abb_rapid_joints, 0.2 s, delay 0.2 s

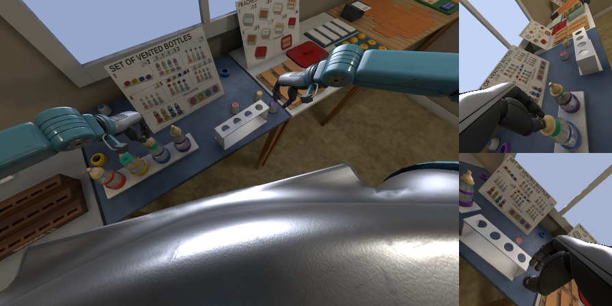R joints 74 74 -90 117 54 -44 37, 448 -301 203, 0 0 -100, 94 34 0, 24, tips 15 27 124, 22 66 126, 4 66 125. L joints 66 60 -85 122 41 -54 48, 433 197 185, 0 0 -100, -90 43 0, 3, tips 16 -37 125, 22 -52 126, 4 -56 125. Torso joints 410. Base. Camera 96 -15 644, 41 -10 -91, -25 -97 0
T_ROB_R: MoveAbsJ [73.7,73.7,-90.1,117.4,53.9,-43.7,37.0], vmax, fine, tool0;
T_ROB_R: g_MoveTo 23.9;
T_ROB_R: Set_thumb [15.3,27.3,124.4];
T_ROB_R: Set_index [21.6,66.2,125.9];
T_ROB_R: Set_middle [3.7,66.2,124.9];
T_ROB_L: MoveAbsJ [66.0,60.2,-85.1,122.2,41.2,-53.7,48.2], vmax, fine, tool0;
T_ROB_L: g_MoveTo 2.8;
T_ROB_L: Set_thumb [15.6,-36.7,124.7];
T_ROB_L: Set_index [21.8,-52.4,125.7];
T_ROB_L: Set_middle [4.5,-56.5,125.4];
Set_torso [410.4];
Set_base [0.0,0.0,0.0];

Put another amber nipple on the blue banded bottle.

T_ROB_R: MoveAbsJ [73.8,73.8,-90.0,117.5,54.0,-43.8,36.9], vmax, fine, tool0;
T_ROB_R: g_MoveTo 24.1;
T_ROB_R: Set_thumb [15.3,26.9,124.4];
T_ROB_R: Set_index [21.5,66.3,125.9];
T_ROB_R: Set_middle [3.7,66.3,124.9];
T_ROB_L: MoveAbsJ [65.3,59.2,-87.6,120.3,38.3,-51.4,49.8], vmax, fine, tool0;
T_ROB_L: g_MoveTo 0.0;
T_ROB_L: Set_thumb [17.0,-45.6,122.2];
T_ROB_L: Set_index [20.7,-47.5,123.8];
T_ROB_L: Set_middle [4.2,-53.5,124.0];
Set_torso [409.6];
Set_base [0.3,-0.1,0.0];
